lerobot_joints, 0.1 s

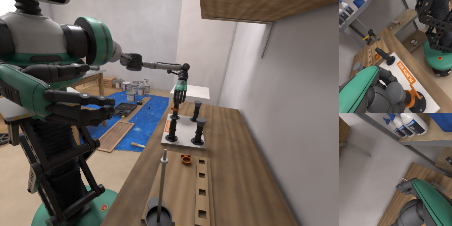R joints 17 16 -4 134 51 -71 94, 459 -52 410, 17 99 -3, 91 -17 -39, 96, tips 15 -12 123, 21 106 124, 4 106 125, -13 107 122, -28 104 102. L joints -33 62 49 67 102 -100 -106, 226 628 140, 0 -1 -100, -40 91 -1, 34, tips 15 -22 124, 22 -70 126, 4 -70 125, -12 -63 122, -28 -65 110. Torso joints 316. Base. Camera 748 -215 503, -51 75 -42, 80 59 9
{"right_j1.pos": 17.3, "right_j2.pos": 15.8, "right_j3.pos": -3.9, "right_j4.pos": 133.8, "right_j5.pos": 50.6, "right_j6.pos": -71.0, "right_j7.pos": 94.3, "right_grip.pos": 100, "right_thumb_x.pos": 15.0, "right_thumb_y.pos": -12.0, "right_thumb_z.pos": 123.1, "right_index_x.pos": 21.1, "right_index_y.pos": 105.7, "right_index_z.pos": 124.2, "right_middle_x.pos": 4.0, "right_middle_y.pos": 106.3, "right_middle_z.pos": 125.3, "right_ring_x.pos": -12.5, "right_ring_y.pos": 106.7, "right_ring_z.pos": 121.6, "right_little_x.pos": -28.1, "right_little_y.pos": 104.4, "right_little_z.pos": 102.2, "left_j1.pos": -33.2, "left_j2.pos": 62.3, "left_j3.pos": 48.6, "left_j4.pos": 66.5, "left_j5.pos": 102.3, "left_j6.pos": -100.1, "left_j7.pos": -105.6, "left_grip.pos": 35, "left_thumb_x.pos": 15.4, "left_thumb_y.pos": -21.6, "left_thumb_z.pos": 124.0, "left_index_x.pos": 21.7, "left_index_y.pos": -70.2, "left_index_z.pos": 125.9, "left_middle_x.pos": 4.2, "left_middle_y.pos": -70.2, "left_middle_z.pos": 125.3, "left_ring_x.pos": -12.4, "left_ring_y.pos": -62.6, "left_ring_z.pos": 121.7, "left_little_x.pos": -27.9, "left_little_y.pos": -65.2, "left_little_z.pos": 109.6, "t1.pos": 316.3, "forward.pos": 0.0, "left.pos": 0.0, "turn_left.pos": 0.0}

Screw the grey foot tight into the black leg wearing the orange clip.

{"right_j1.pos": 17.3, "right_j2.pos": 15.8, "right_j3.pos": -3.9, "right_j4.pos": 133.8, "right_j5.pos": 50.6, "right_j6.pos": -71.0, "right_j7.pos": 94.3, "right_grip.pos": 100, "right_thumb_x.pos": 14.9, "right_thumb_y.pos": -12.0, "right_thumb_z.pos": 123.1, "right_index_x.pos": 21.1, "right_index_y.pos": 105.6, "right_index_z.pos": 124.2, "right_middle_x.pos": 3.9, "right_middle_y.pos": 106.3, "right_middle_z.pos": 125.3, "right_ring_x.pos": -12.6, "right_ring_y.pos": 106.7, "right_ring_z.pos": 121.6, "right_little_x.pos": -28.2, "right_little_y.pos": 104.3, "right_little_z.pos": 102.2, "left_j1.pos": -33.4, "left_j2.pos": 61.4, "left_j3.pos": 49.3, "left_j4.pos": 67.2, "left_j5.pos": 101.9, "left_j6.pos": -99.3, "left_j7.pos": -104.0, "left_grip.pos": 37, "left_thumb_x.pos": 15.5, "left_thumb_y.pos": -21.4, "left_thumb_z.pos": 123.7, "left_index_x.pos": 21.7, "left_index_y.pos": -71.6, "left_index_z.pos": 125.8, "left_middle_x.pos": 4.3, "left_middle_y.pos": -70.8, "left_middle_z.pos": 125.1, "left_ring_x.pos": -12.4, "left_ring_y.pos": -65.2, "left_ring_z.pos": 121.7, "left_little_x.pos": -27.9, "left_little_y.pos": -67.7, "left_little_z.pos": 109.6, "t1.pos": 316.2, "forward.pos": 0.1, "left.pos": 0.0, "turn_left.pos": 0.0}
